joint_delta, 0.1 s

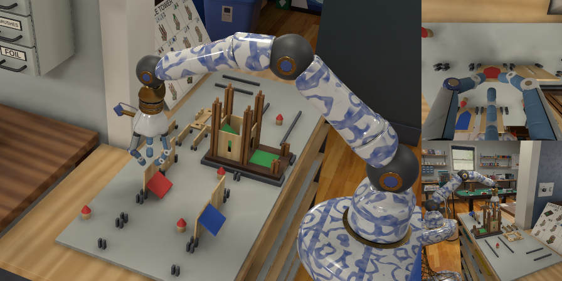R joints -7 43 1 70 -1 65 126, 634 70 116, 4 0 -100, -48 -88 -2, 26, tips 0 -21 146, 19 11 147, -18 10 147. Torso joints 529. Base. Camera 36 1105 991, 32 -76 -57, -91 -41 4

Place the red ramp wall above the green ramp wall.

R502506501523502466493501t500500500i501501500m500500500 B500500500
